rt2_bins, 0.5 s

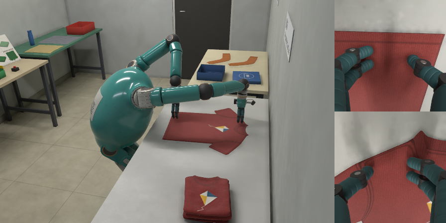R 682 -210 26, 0 1 -100, -41 -91 -1, 50, tips 0 -34 146, 12 33 147, -12 33 147. L 305 -43 29, 0 0 -100, 44 90 0, 50, tips 0 34 145, 12 -33 147, -12 -33 147. Base. Camera -124 -1812 997, 18 87 -46, 97 -22 -4

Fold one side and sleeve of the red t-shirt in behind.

0 128 127 121 128 128 128 154 128 128 128 128 128 128 128 128 128 128 129 120 128 128 126 153 128 128 128 128 128 128 128 128 128 128 128 128
